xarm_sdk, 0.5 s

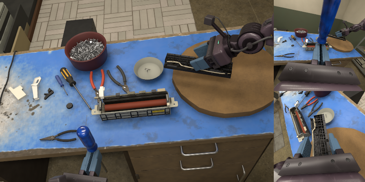R 642 -417 141, 70 40 -59, 42 -90 -10, 53. L 609 37 234, 55 -84 -1, -84 -55 0, 4. Camera 329 103 801, 47 -37 -80, -73 -67 -11
right.set_servo_cartesian([642.2, -416.5, 141.4, -170.2, -53.5, 17.3])
right.set_gripper_position(483)
left.set_servo_cartesian([609.2, 37.2, 234.3, 180.0, -89.3, -56.8])
left.set_gripper_position(39)

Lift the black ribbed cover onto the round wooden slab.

right.set_servo_cartesian([604.1, -501.5, 129.1, -164.8, -52.7, 5.5])
right.set_gripper_position(397)
left.set_servo_cartesian([609.3, 37.3, 234.8, 182.5, -89.3, -59.3])
left.set_gripper_position(4)
